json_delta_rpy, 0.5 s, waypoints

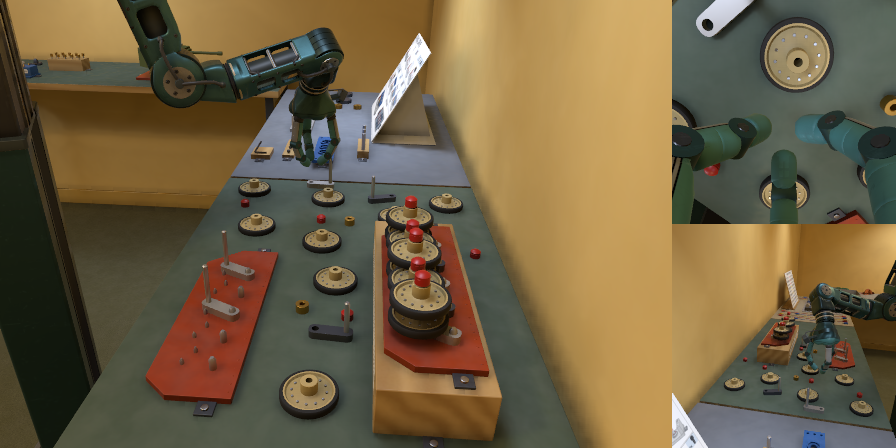R 439 37 109, 0 -1 -100, -9 -100 1, 20, tips 0 -19 152, 15 9 152, -16 9 153. Base. Camera 56 -965 500, 36 81 -46, 92 -39 2

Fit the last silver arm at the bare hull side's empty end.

{"arm": {"position": {"x": 74.5, "y": 67.2, "z": -8.5}, "rotation": {"roll": 0.5, "pitch": -0.2, "yaw": 8.8}, "thumb": {"thumb_x": 0.0, "thumb_y": -0.1, "thumb_z": 0.0}, "index": {"index_x": 0.2, "index_y": -0.1, "index_z": 0.0}, "middle": {"middle_x": -0.2, "middle_y": -0.1, "middle_z": 0.0}}}
